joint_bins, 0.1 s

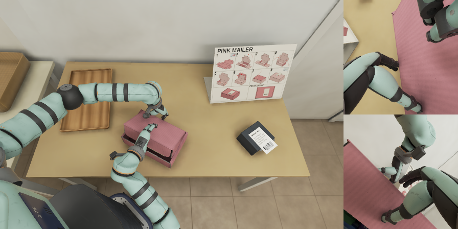R joints 45 15 -62 110 6 -94 95, 468 74 156, 55 14 -82, 79 21 57, 69, tips 13 -2 104, 18 80 105, 4 79 105. L joints 70 35 -61 69 95 -92 31, 561 144 96, -30 34 -89, -69 57 45, 81, tips 12 9 104, 17 -87 105, 3 -87 105. Torso joints 282. Base. Camera 273 -190 897, 39 31 -87, 67 -74 4

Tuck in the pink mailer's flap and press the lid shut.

128 128 128 128 128 128 128 170 128 129 128 128 128 128 128 128 128 128 128 128 128 128 128 128 254 128 128 128 128 128 128 128 128 128 128 128 128 128
